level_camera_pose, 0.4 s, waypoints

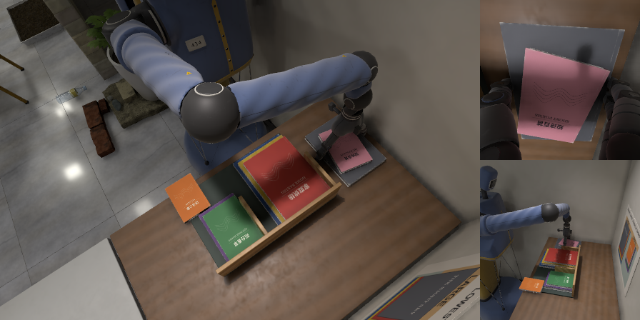R 261 973 517, 1 100 -1, 84 0 54, 152, tips 0 -95 175, 15 93 176, -15 93 177. Base. Camera 992, -9 90 43, 99 10 0
R565743379501600499584500554152t500500500i500500500m500500500 B500500500

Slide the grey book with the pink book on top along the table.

R554744397501600500584500555151t500528509i500481506m500479507
